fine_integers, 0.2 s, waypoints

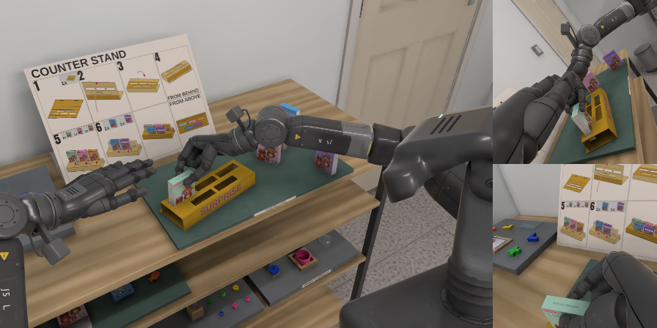R 617 210 102, -23 71 -67, 93 35 5, 6, tips 16 32 124, 16 60 125, 7 45 63, -10 43 56, -22 42 51. L 496 357 148, 23 -43 -87, -41 77 -48, 30, tips 55 -104 75, 27 -143 97, 4 -153 102, -17 -142 101, -39 -121 88. Base. Camera -110 377 697, 73 -32 -60, -40 -92 0
61738,21011,10248,-13429,-19851,-6544,558,1583,3167,12410,1606,5959,12541,674,4492,6267,-996,4312,5584,-2180,4156,5064,49623,35745,14843,-7124,28391,-7334,2985,5530,-10356,7469,2712,-14338,9707,442,-15342,10199,-1738,-14210,10116,-3932,-12095,8785,0,0,0

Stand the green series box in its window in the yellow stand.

61863,21298,9775,-13665,-19861,-6002,0,1712,4268,12104,1755,4918,12215,669,4509,6310,-1008,4337,5572,-2108,4076,5132,49617,35712,14862,-7122,28389,-7336,2970,5532,-10353,7470,2704,-14337,9711,441,-15346,10194,-1717,-14504,9724,-3985,-12290,8513,2,8,3
